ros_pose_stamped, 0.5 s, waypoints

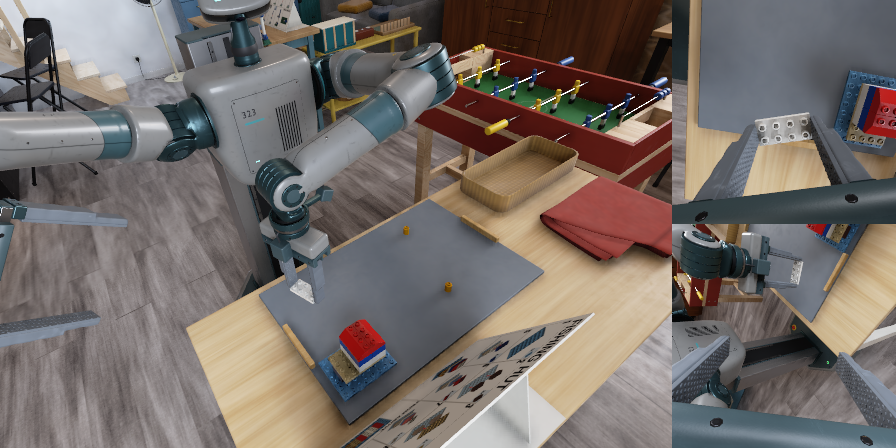R 510 -444 386, -33 66 -67, 23 -63 -74, 128. L 505 -164 128, 0 0 -100, 95 31 0, 63. Camera 989 -353 732, -66 38 -65, 57 82 -10
right_pose: {position: {x: 0.5101, y: -0.4436, z: 0.3861}, orientation: {x: -0.898, y: -0.176, z: 0.107, w: 0.389}}
right_gripper: {position: 0.1280}
left_pose: {position: {x: 0.5050, y: -0.1644, z: 0.1282}, orientation: {x: -0.589, y: -0.808, z: 0.003, w: 0.000}}
left_gripper: {position: 0.0628}

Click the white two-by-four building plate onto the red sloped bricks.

right_pose: {position: {x: 0.5099, y: -0.4439, z: 0.3862}, orientation: {x: -0.898, y: -0.176, z: 0.107, w: 0.389}}
left_pose: {position: {x: 0.6413, y: -0.1348, z: 0.1301}, orientation: {x: -0.704, y: -0.710, z: -0.001, w: -0.001}}
left_gripper: {position: 0.0535}
